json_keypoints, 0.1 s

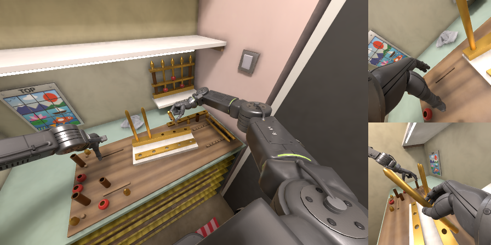R 577 -215 188, -48 67 -56, 74 66 15, 12, tips 13 27 104, 20 52 105, 5 52 105, -9 35 47, -19 35 43. L 584 139 145, 0 0 -100, -100 0 0, 81, tips 13 11 103, 20 -89 104, 5 -90 105, -8 -34 56, -18 -33 50. Base. Camera 129 -39 592, 66 -34 -67, -46 -89 0
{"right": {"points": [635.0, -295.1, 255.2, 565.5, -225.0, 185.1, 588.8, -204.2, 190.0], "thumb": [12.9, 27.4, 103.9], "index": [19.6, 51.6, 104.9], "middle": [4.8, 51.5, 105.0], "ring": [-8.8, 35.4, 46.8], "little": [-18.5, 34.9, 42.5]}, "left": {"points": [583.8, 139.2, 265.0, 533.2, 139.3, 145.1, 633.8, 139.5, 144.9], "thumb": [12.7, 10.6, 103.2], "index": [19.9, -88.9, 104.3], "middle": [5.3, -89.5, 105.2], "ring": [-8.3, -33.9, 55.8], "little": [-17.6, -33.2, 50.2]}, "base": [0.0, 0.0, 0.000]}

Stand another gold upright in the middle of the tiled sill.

{"right": {"points": [641.2, -292.4, 245.2, 581.6, -200.4, 195.3, 598.5, -190.0, 198.3], "thumb": [13.9, 38.3, 100.7], "index": [19.1, 46.5, 103.6], "middle": [5.4, 45.9, 102.9], "ring": [-9.0, 35.5, 46.7], "little": [-18.2, 34.9, 42.4]}, "left": {"points": [583.9, 139.3, 265.0, 533.3, 139.4, 145.2, 633.9, 139.6, 144.9], "thumb": [12.7, 10.3, 103.3], "index": [19.9, -89.0, 104.3], "middle": [4.8, -89.6, 105.2], "ring": [-8.4, -34.0, 55.6], "little": [-17.7, -33.0, 50.5]}}
